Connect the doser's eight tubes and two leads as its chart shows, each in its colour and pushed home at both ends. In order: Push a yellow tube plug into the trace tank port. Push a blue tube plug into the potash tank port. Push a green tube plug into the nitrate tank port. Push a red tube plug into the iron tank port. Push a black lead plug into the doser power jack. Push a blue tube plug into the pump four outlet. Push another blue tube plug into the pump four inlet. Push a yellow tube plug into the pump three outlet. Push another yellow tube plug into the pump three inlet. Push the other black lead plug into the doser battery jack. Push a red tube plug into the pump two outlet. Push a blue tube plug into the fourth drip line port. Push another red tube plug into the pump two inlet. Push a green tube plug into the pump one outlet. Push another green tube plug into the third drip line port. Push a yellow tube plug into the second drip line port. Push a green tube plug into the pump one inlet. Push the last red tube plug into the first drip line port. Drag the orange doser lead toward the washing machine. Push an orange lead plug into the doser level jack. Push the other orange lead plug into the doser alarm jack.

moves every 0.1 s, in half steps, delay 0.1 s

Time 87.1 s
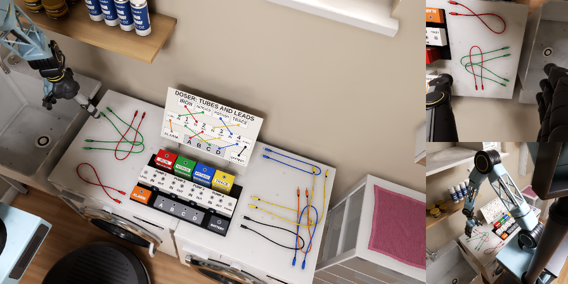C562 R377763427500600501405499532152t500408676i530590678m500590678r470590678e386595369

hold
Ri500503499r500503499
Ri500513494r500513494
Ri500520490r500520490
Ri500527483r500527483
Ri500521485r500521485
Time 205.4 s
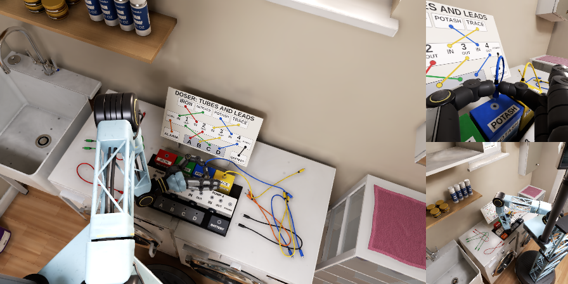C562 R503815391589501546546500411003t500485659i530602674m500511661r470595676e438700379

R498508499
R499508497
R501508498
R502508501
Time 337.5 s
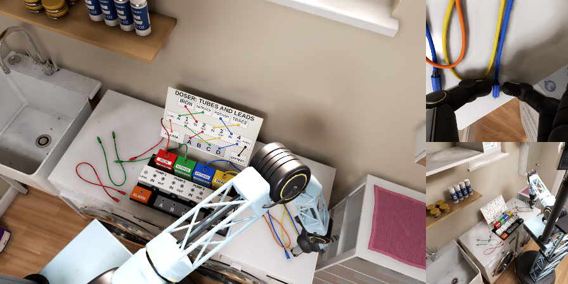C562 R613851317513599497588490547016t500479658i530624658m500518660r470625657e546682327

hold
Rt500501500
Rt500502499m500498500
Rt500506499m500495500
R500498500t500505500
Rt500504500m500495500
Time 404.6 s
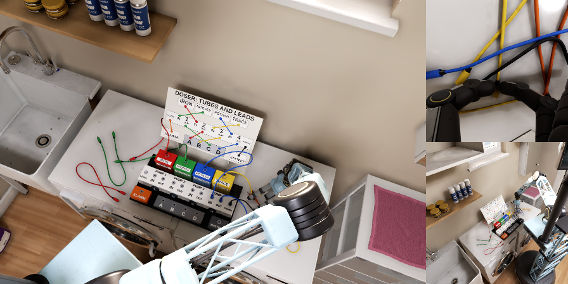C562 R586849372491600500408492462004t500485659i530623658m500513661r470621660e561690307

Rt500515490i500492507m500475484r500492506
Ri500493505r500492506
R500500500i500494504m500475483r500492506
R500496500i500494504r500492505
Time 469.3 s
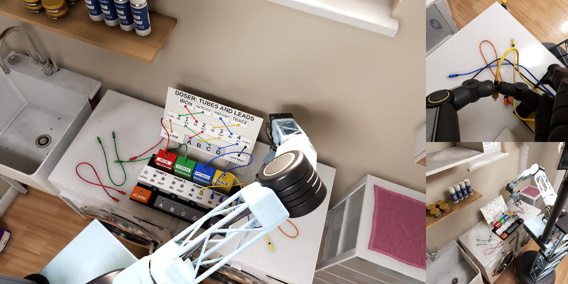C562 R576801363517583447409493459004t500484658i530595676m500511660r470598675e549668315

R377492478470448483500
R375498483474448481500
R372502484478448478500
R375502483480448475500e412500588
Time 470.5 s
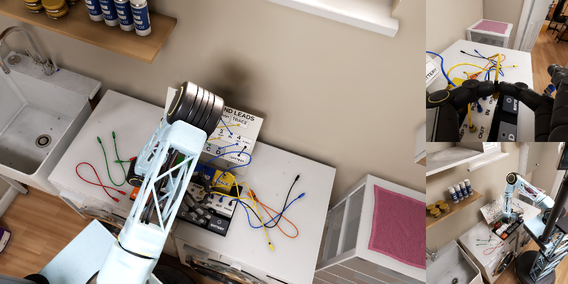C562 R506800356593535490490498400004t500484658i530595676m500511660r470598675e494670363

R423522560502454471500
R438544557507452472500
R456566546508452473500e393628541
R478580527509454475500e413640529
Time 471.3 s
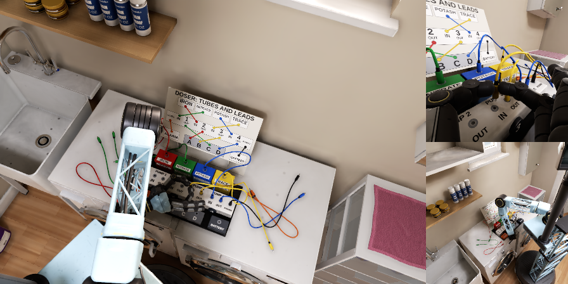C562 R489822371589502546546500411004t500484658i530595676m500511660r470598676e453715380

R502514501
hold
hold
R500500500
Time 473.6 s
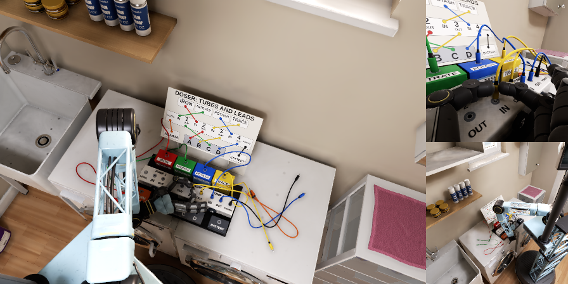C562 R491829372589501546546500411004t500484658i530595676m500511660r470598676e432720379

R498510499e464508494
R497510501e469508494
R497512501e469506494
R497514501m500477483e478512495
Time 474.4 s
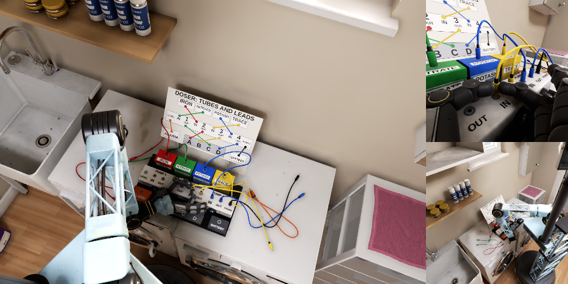C562 R491831372589502546546500411004t500484658i530595676m500511660r470598676e424721377

R497506501
hold
R498508499
R497510498
R496512500
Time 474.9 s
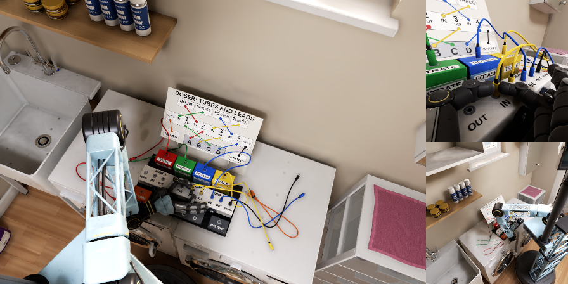C562 R491832372589503546546500411004t500484658i530595676m500511660r470598676e424721377

R496512500
hold
hold
R500500500500500500500
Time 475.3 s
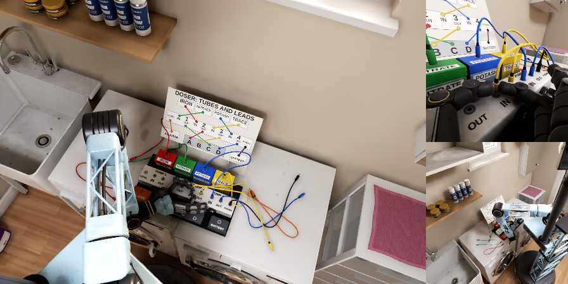C562 R491832372589503546546500411004t500484658i530595676m500511660r470598676e425721377

hold
hold
hold
R500500500500500500500
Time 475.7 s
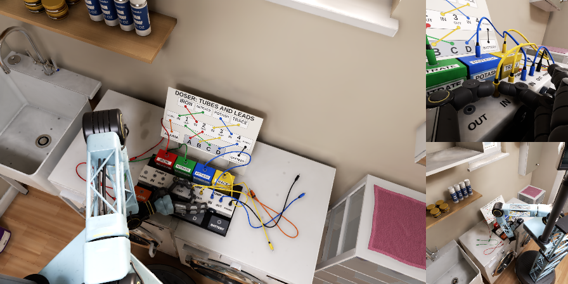C562 R491832372589504546546500411004t500484658i530595676m500511660r470598676e425720377

hold
hold
hold
hold
Rt500508495m500486492
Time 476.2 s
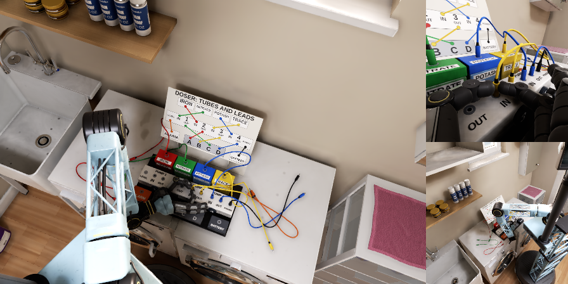C562 R491832372589504546546500411004t500484658i530595676m500511660r470598676e425720377

Rt500501500m500498500
Rt500499500m500501500
hold
Rt500498500m500501500
Rt500498500m500502500
Rt500495500m500505500
Rt500494500i500514493m500509500r500513492
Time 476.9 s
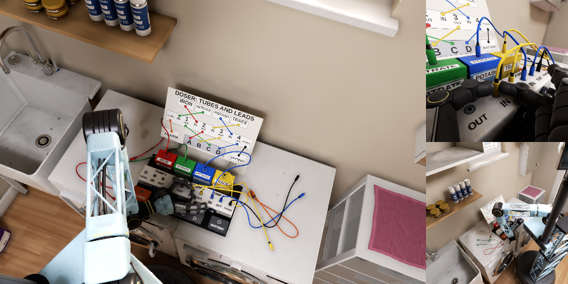C562 R491832372589504546546500411007t500483658i530595676m500513661r470598676e425720377

Rt500496500i500520489m500506500r500519487
Ri500522486r500520487
Ri500514490r500514489
Ri500510492r500508493
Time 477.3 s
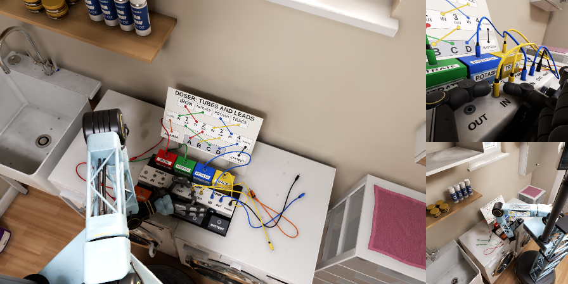C562 R491832372589504546546500411019t500478658i530614666m500520661r470615665e425720377

R493500496502500497500i500506495r500504496
R479502488503500495500r500505496
R462494481503500495500i500502498r500508493
R449470476r500505496e461486492
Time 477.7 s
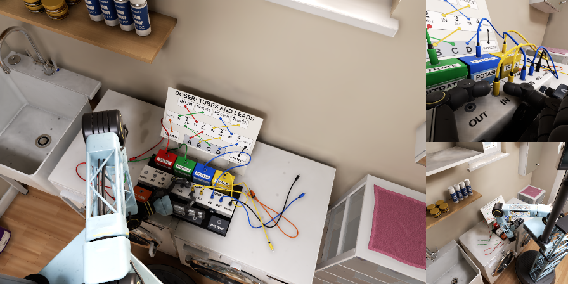C562 R489832371589503546546500411019t500477658i530623658m500520661r470620661e424721377

R447442475501502498500e429450483
R457414478498506503500
R470404483496510507500e479382488
R501412487495516513500e522368494
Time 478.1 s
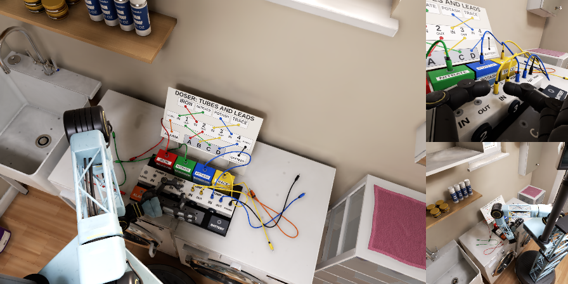C562 R478818366590504544544500410019t500477658i530624657m500520661r470624657e413704374

R524426490493520517500e558372495
R534432492494522519500t500501500m500499499e576368492
R545436489493524521500m500498499
R554440484494524524500t500503499i500497503m500495498r500498502
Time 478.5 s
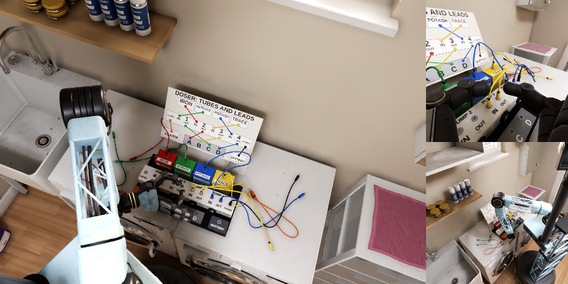C562 R482805364593516533534500406019t500478658i530624657m500520660r470624657e423683373

R562442484494524524500t500502500i500501500m500499500r500500499
R564444483495522525500t500502499i500499500m500498499r500499500
R563444482495522525500t500500501i500501499m500501501r500502498
R563444482497524526500i500502498r500503497
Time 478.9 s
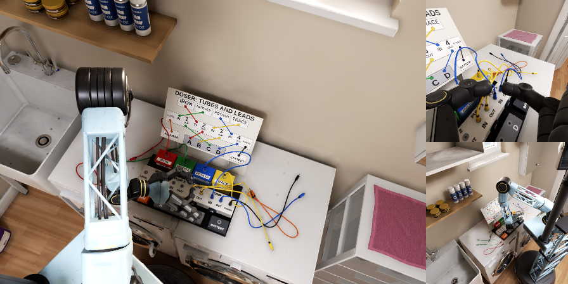C562 R494793360593533517518500402014t500480657i530623658m500517659r470621660e443657366

R563444485498524524500i500505496r500503497
R564444483500524525500r500505496
R564442483499524527500i500502498r500505496
R567440482501524528500
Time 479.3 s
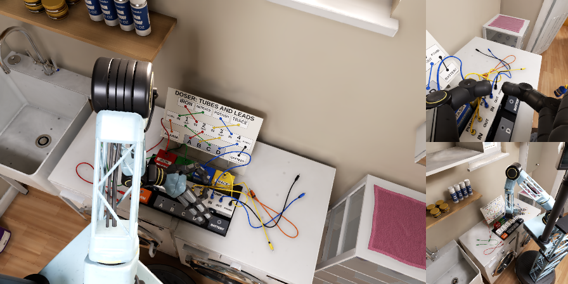C562 R507782356587549501501500400015t500479658i530625657m500518660r470620661e461633350

R571438483503524527500
R573436484505526528500
R574434482506526531500
R576434478509526530500
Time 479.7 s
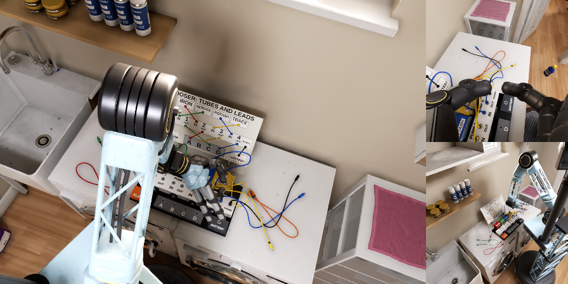C562 R522769352575565487483500401015t500479658i530625657m500518660r470625657e473614326

R570442482509524525500
R553456486505518519500
R531474494503510511500
R512490500502504505500
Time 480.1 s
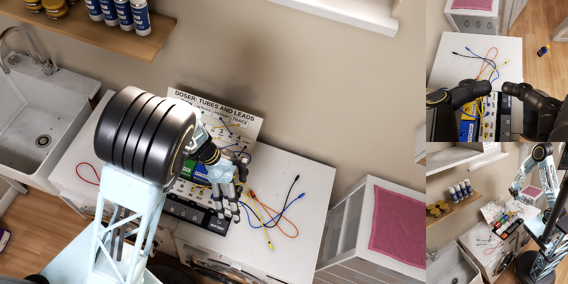C562 R535758348559578480467500406015t500479658i530625657m500518660r470625657e479604306

hold
hold
hold
hold
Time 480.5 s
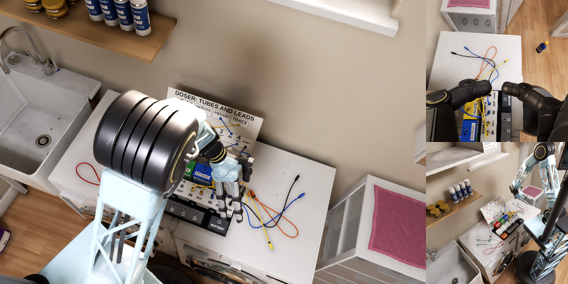C562 R537756348556580479465500406015t500479658i530625657m500518660r470625657e480603304

R499500497
hold
R501500498
hold
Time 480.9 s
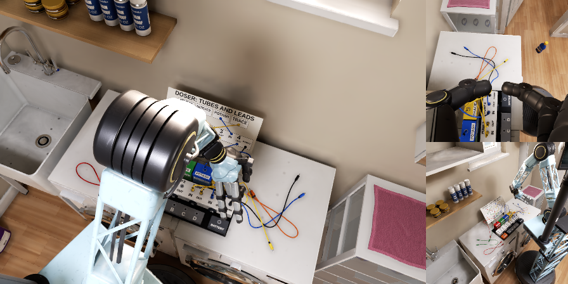C562 R537756348556580479465500406015t500479658i530625657m500518660r470625657e480603304

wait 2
R508518493499488502500
R518536485500474504500
R528552474501462507500
R534554471501456510500e521506500
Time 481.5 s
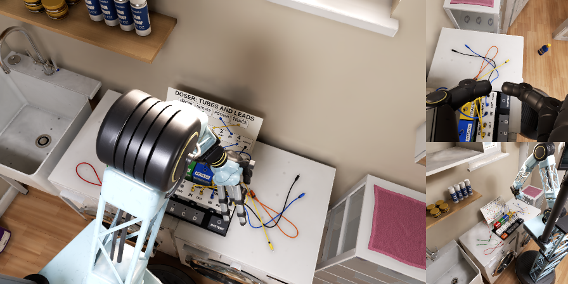C562 R538760346557581483474499404015t500479658i530625657m500518660r470625657e481604305

R537548466499456511500e521506496
R540534465499460511500
R542526462500462509500
R545518461498462508500
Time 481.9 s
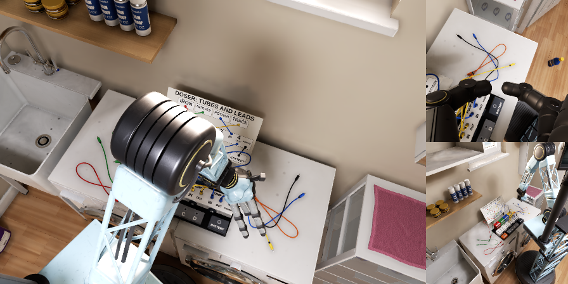C562 R547771340553585501507497400015t500479658i530625657m500518660r470625657e488605302

R545510461498464508500
R546504462498466508500
R544506463496466507500
R542510466496468507500
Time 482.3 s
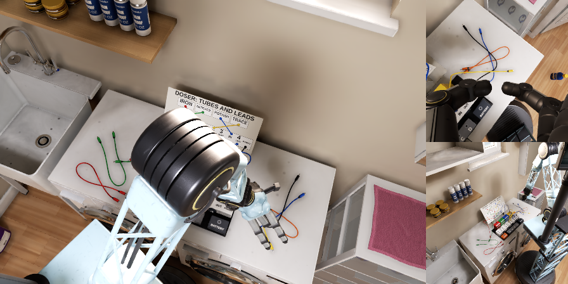C562 R555773333547587511530496405015t500479658i530625657m500518660r470625657e494605296

R539514471497468505500
R537516470497470505500e554510452
R533528473497468505500e560520462
R525546480494462506500e575532464
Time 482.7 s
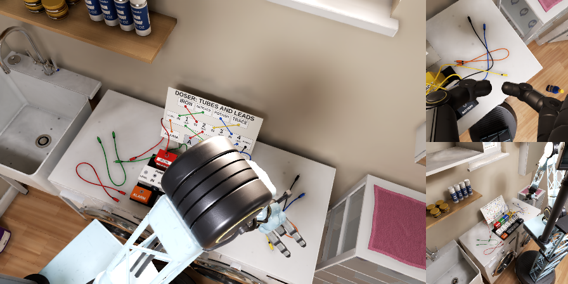C562 R564776327540590518551495414015t500479658i530625657m500518660r470625657e505606286

R520562484492458507500e589544460
R519574486492452507500e598556459
R516584488492446507500
R512592491490444506500
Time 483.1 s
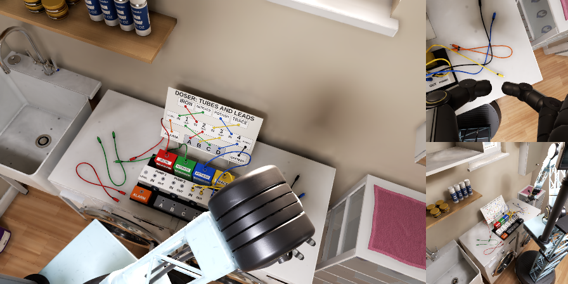C562 R568788323530593524575493434015t500479658i530625657m500518660r470625657e522615280

R512592491489444503500
R511592492489442503500
R512592491488442500500
R513592489488444500500
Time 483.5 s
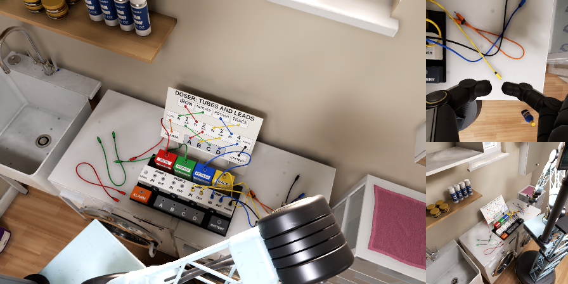C562 R571807322516595526595491471015t500479658i530625657m500518660r470625657e541631276

R514592492488444498500
R511590492488444498500
R508588493489444496500
R507582495490454494500
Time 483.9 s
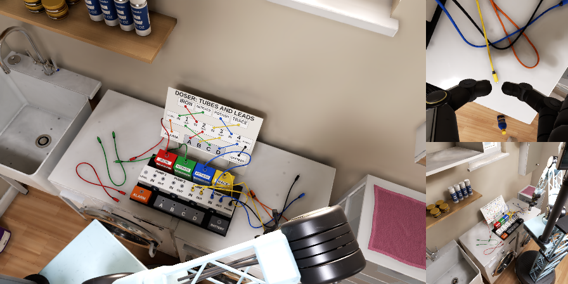C562 R573827320507597522599490514015t500479658i530625657m500518660r470625657e553648279

R504572497492464493500
R503560499496480495500
R500546500
R499526497
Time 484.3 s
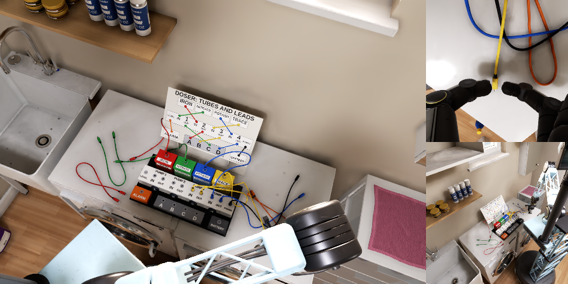C562 R574843319505598518591488541015t500479658i530625657m500518660r470625657e559662286

R498510499500500500500
hold
hold
hold
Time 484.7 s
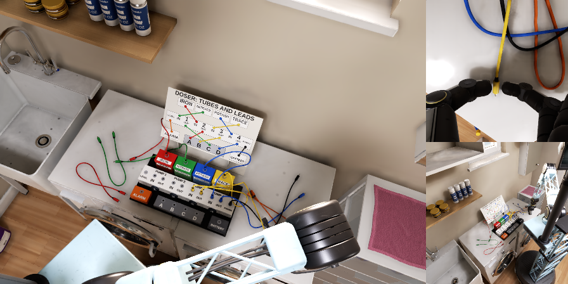C562 R574846319504598518591488541015t500479658i530625657m500518660r470625657e560665287

hold
R499498502
hold
hold
hold
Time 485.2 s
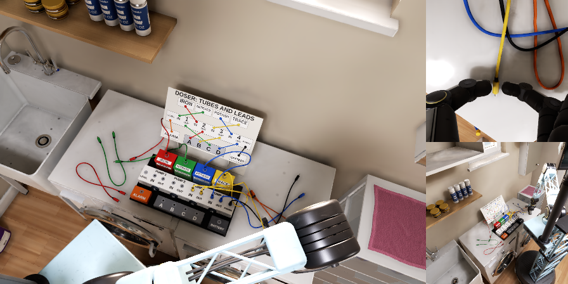C562 R574846319505598518591488541015t500479658i530625657m500518660r470625657e560665287

R499502502
R498506503
R497508505502502501500
R499510502
R501510498
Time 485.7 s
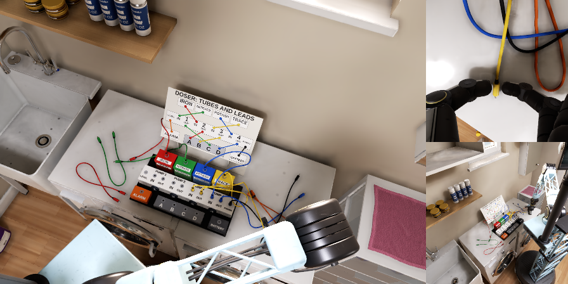C562 R574847320504598518591488540015t500479658i530625657m500518660r470625657e560666288

R504510497
R504508497
R502506497
hold
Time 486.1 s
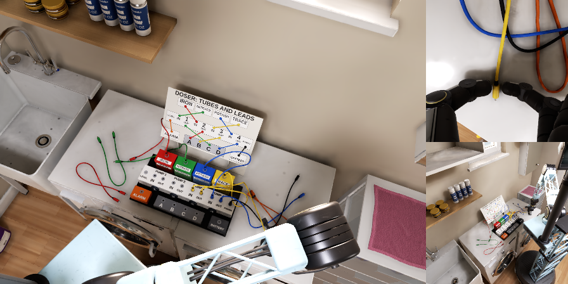C562 R574849320504598519591488540015t500479658i530625657m500518660r470625657e561668287

hold
Rt500502500m500498500
Rt500506500m500495500
Rm500495500
Rm500495500
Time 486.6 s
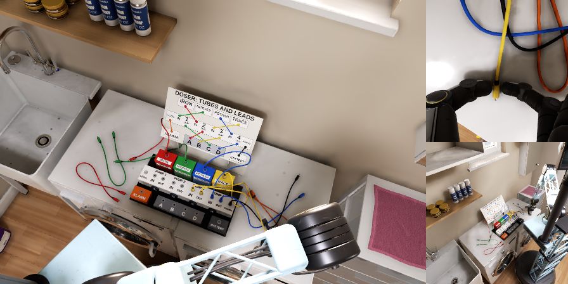C562 R574850319504598519591488540009t500482658i530625657m500515660r470625657e562668287

Rt500500499m500499499
Rt500504496i500496503m500491494r500497502
Rt500510493i500493506m500482489r500494505
Rt500514491i500493506m500478486r500493506
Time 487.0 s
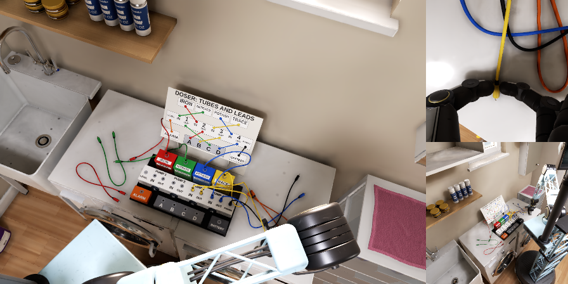C562 R574850319504598519591488540006t500484658i530624657m500513660r470624658e561668287

Ri500492506r500492506
Rt500514492i500492506m500479487r500492506
Rt500514492i500492506r500492506
R500496500i500492505r500492505
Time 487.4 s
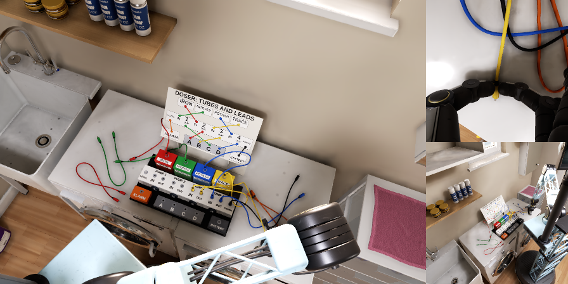C562 R574850319504598519591488540003t500485657i530614665m500511659r470615665e562668287

R500492500i500492505r500492505
R500490500i500492505r500492505
R500488500i500492505r500492505
R500488500i500493504r500492504
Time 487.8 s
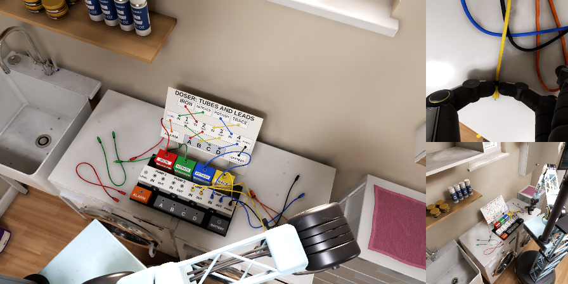C562 R574848319504598519591488540003t500485657i530605671m500511659r470605671e561667287

R500486500
R500488500
R500488500r500497501
R500490500
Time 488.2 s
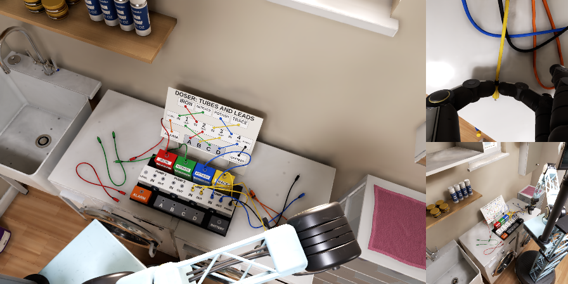C562 R574846319504598519591488540003t500485657i530598675m500511659r470597675e560665286

R501492498
hold
R500498500
hold
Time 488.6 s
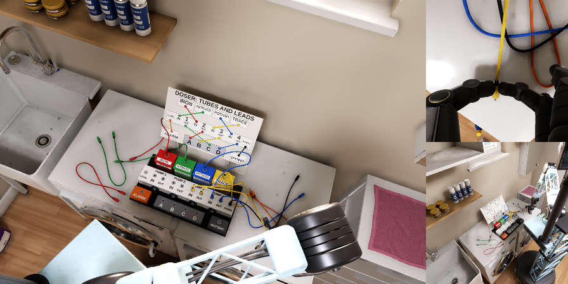C562 R574844319504598519591488540003t500485657i530598675m500511659r470595676e560664285

hold
R504480505
R510456510500498500500
R528448527498482499500
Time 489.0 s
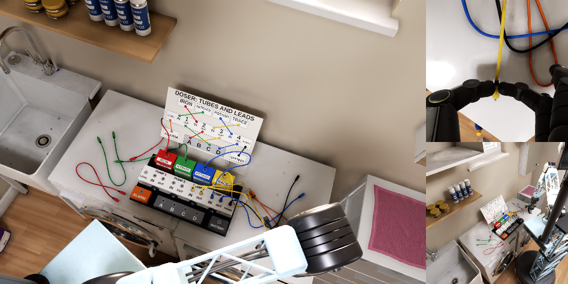C562 R575841320504598519591488540003t500485657i530598675m500511659r470595676e559662285

R545456546497464501500
R552470568496450500500
R546482583494444499500e514526492
R531490597494442499500e516538513
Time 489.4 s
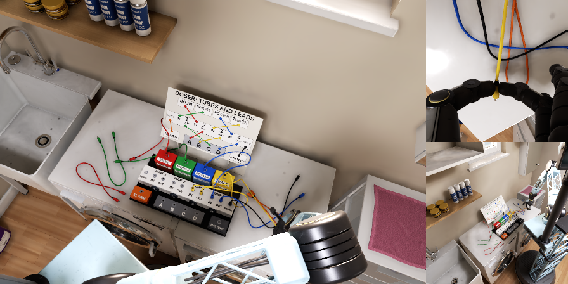C562 R584833331500599517576489564003t500485657i530598675m500511659r470595676e559659280

R522496601495442497500e512542527
R516500603496442495500e509542537
R513502604497444494500e508548543
R509508603497444494500
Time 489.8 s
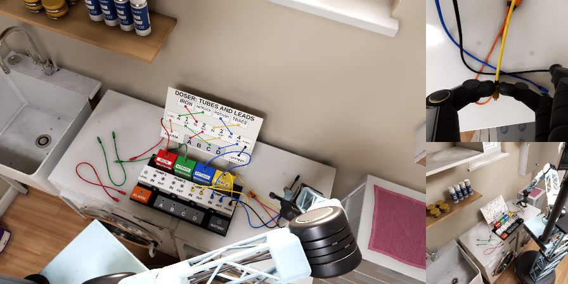C562 R588832352497599512543491590003t500485657i530598675m500511659r470595676e562667284

R504518600497442494500
R496530594498444492500
R491542586499446493500
R489552565499454493500
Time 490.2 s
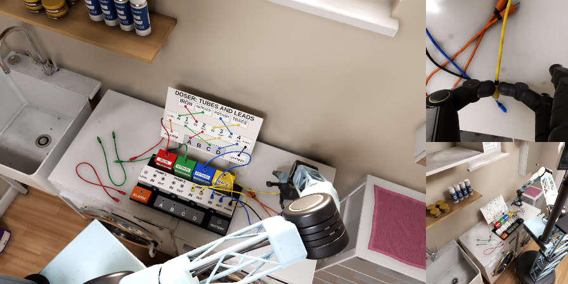C562 R588838374497600507497492600003t500485657i530598675m500512659r470595676e563683298

R494558540500466496500
R495552518502480497500
R498542503
R500524500
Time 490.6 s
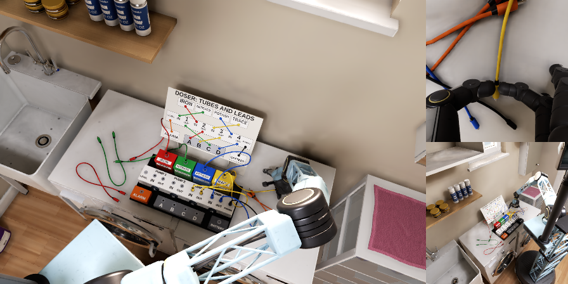C562 R587848379498600507480493598003t500485657i530598675m500512659r470595676e563692303

Rt500512493i500499500m500481489
Rt500510494i500500499m500484491r500501500
Rt500508496i500501499m500488494r500504498
Rt500505497i500504498m500491496r500507497
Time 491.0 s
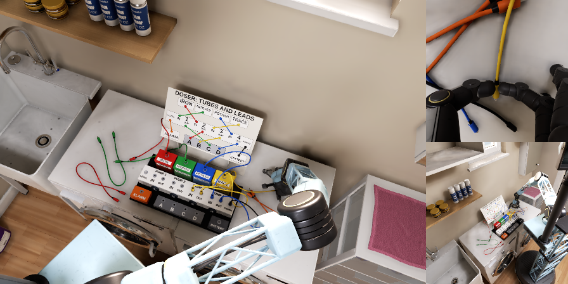C562 R587849380499599510480490597003t500485657i530599674m500512659r470596675e563693302

R500500500500500500500t500503499i500507496m500495498r500510495
Rt500502499i500510494m500496498r500511494
Ri500510494r500510494
Ri500509495r500508495
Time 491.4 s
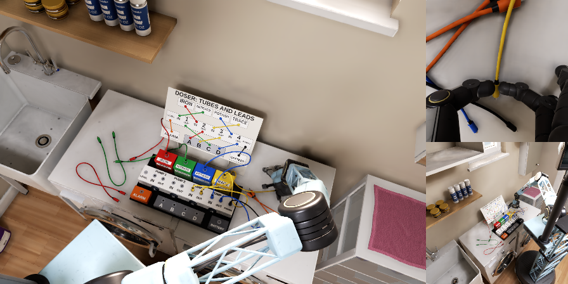C562 R588849380499599511479489597004t500485658i530607670m500512660r470608669e563693302

Rt500504498i500506496m500495497r500505496
Rm500494497
Ri500500499r500501499
Rt500502499i500500501m500497499r500500501
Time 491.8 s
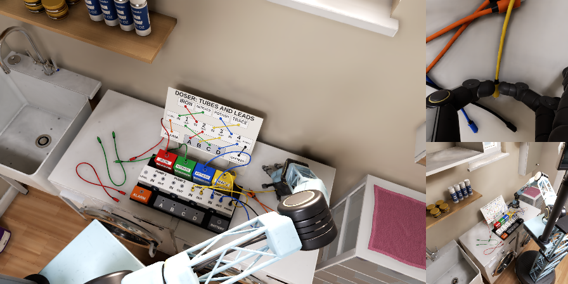C562 R587849380499599510480490597004t500485658i530614665m500512660r470614665e563693302

Rt500499500m500501500r500499501
hold
Rt500499500m500501500
Rt500498500m500501500
